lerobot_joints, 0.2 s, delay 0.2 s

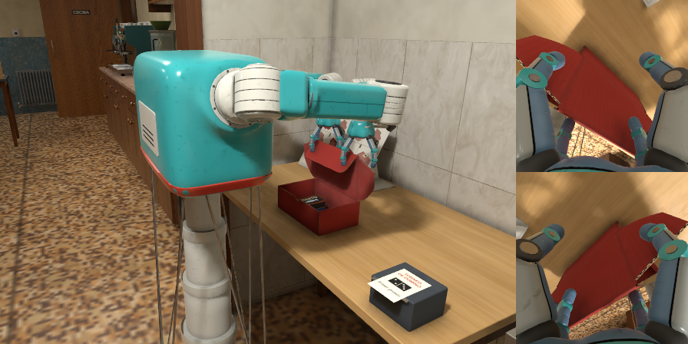R joints 81 21 -72 72 81 -87 -117, 507 -34 214, 4 1 -100, -100 -4 -4, 107, tips 0 -60 123, 60 0 123, 0 61 123, -59 0 123. L joints 74 36 -68 85 80 -89 -116, 501 130 213, 2 0 -100, 100 4 2, 108, tips 0 59 124, 59 0 124, 0 -62 123, -60 0 123. Torso joints 528. Base. Camera -308 -997 607, 41 85 -34, 90 -43 -1
{"right_j1.pos": 81.3, "right_j2.pos": 21.4, "right_j3.pos": -71.8, "right_j4.pos": 71.7, "right_j5.pos": 81.1, "right_j6.pos": -86.7, "right_j7.pos": -116.9, "right_grip.pos": 85, "right_thumb_x.pos": 0.0, "right_thumb_y.pos": -59.5, "right_thumb_z.pos": 122.8, "right_index_x.pos": 59.7, "right_index_y.pos": 0.0, "right_index_z.pos": 123.1, "right_middle_x.pos": 0.0, "right_middle_y.pos": 61.1, "right_middle_z.pos": 122.6, "right_ring_x.pos": -59.3, "right_ring_y.pos": 0.0, "right_ring_z.pos": 123.5, "left_j1.pos": 74.3, "left_j2.pos": 36.2, "left_j3.pos": -67.7, "left_j4.pos": 85.2, "left_j5.pos": 80.1, "left_j6.pos": -89.1, "left_j7.pos": -115.8, "left_grip.pos": 85, "left_thumb_x.pos": 0.0, "left_thumb_y.pos": 59.4, "left_thumb_z.pos": 123.5, "left_index_x.pos": 59.1, "left_index_y.pos": 0.0, "left_index_z.pos": 123.9, "left_middle_x.pos": 0.0, "left_middle_y.pos": -61.6, "left_middle_z.pos": 122.8, "left_ring_x.pos": -59.7, "left_ring_y.pos": 0.0, "left_ring_z.pos": 123.4, "t1.pos": 528.0, "forward.pos": 0.0, "left.pos": 0.0, "turn_left.pos": 0.0}

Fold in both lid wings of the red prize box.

{"right_j1.pos": 80.5, "right_j2.pos": 19.7, "right_j3.pos": -72.0, "right_j4.pos": 67.5, "right_j5.pos": 81.9, "right_j6.pos": -86.5, "right_j7.pos": -119.7, "right_grip.pos": 84, "right_thumb_x.pos": 0.0, "right_thumb_y.pos": -59.7, "right_thumb_z.pos": 122.8, "right_index_x.pos": 60.1, "right_index_y.pos": 0.0, "right_index_z.pos": 122.8, "right_middle_x.pos": 0.0, "right_middle_y.pos": 59.0, "right_middle_z.pos": 123.6, "right_ring_x.pos": -59.7, "right_ring_y.pos": 0.0, "right_ring_z.pos": 123.0, "left_j1.pos": 73.5, "left_j2.pos": 34.7, "left_j3.pos": -68.1, "left_j4.pos": 81.7, "left_j5.pos": 80.8, "left_j6.pos": -88.9, "left_j7.pos": -118.0, "left_grip.pos": 83, "left_thumb_x.pos": 0.0, "left_thumb_y.pos": 59.5, "left_thumb_z.pos": 123.5, "left_index_x.pos": 60.1, "left_index_y.pos": 0.0, "left_index_z.pos": 122.9, "left_middle_x.pos": 0.0, "left_middle_y.pos": -58.6, "left_middle_z.pos": 123.6, "left_ring_x.pos": -60.0, "left_ring_y.pos": 0.0, "left_ring_z.pos": 123.4, "t1.pos": 527.9, "forward.pos": 0.1, "left.pos": 0.0, "turn_left.pos": 0.0}
